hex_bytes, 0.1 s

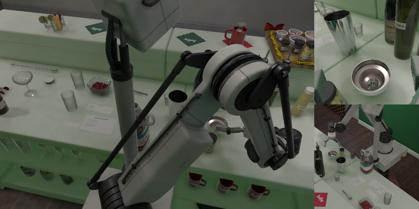R 309 716 651, -60 34 73, 77 0 64, 126. Base. Camera 853, 1 70 71, 100 -1 0

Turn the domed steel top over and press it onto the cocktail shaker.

7F980481781180A807000800800800
